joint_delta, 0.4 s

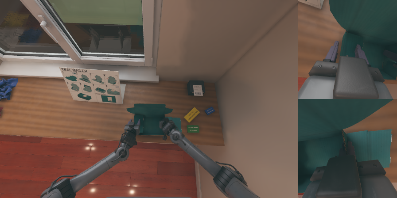R joints 3 18 -50 76 5 -49 47, 401 -120 760, 39 1 -92, 2 -100 0, 6. L joints -4 23 -57 89 31 -37 37, 386 102 822, 66 -8 -74, -2 -100 9, 54. Torso joints 693. Base. Head 0 69. Camera 216 0 1721, 36 0 -93, 0 -100 0

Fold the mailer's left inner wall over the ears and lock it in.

R500496489489515505497494 L471548603496267639717501 B500500500 E501500
